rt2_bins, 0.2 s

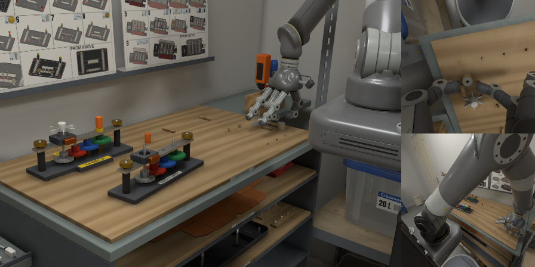R 433 -330 931, 2 6 -100, 30 95 6, 32, tips 0 -29 158, 30 123 158, 0 26 160, -30 125 157. Base. Camera -183 1071 1375, 53 -79 -32, -82 -57 4

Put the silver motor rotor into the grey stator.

0 128 128 115 128 128 128 201 128 128 128 128 128 128 128 128 128 128 128 128 128 128 128
